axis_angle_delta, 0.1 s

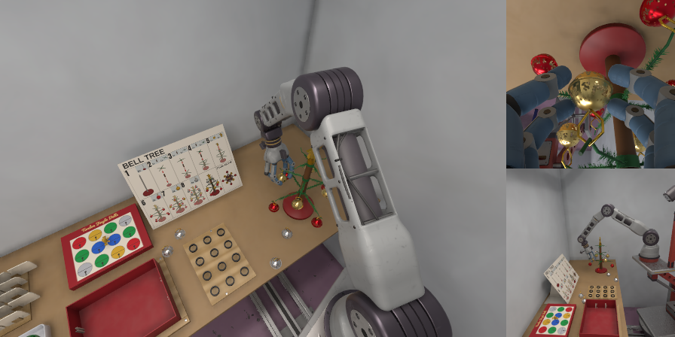R 674 -284 161, -40 6 -91, -14 -99 -1, 33, tips 18 -25 147, 18 24 147, -18 24 146, -18 -24 147. Base. Camera 360 223 939, 43 -46 -78, -73 -68 0

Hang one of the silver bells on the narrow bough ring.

position: 0.7 0.0 1.6; gripper: 4.2; thumb: 0.0 -0.5 0.0; index: 0.0 0.5 0.0; middle: 0.0 0.5 0.0; ring: 0.0 -0.5 0.0
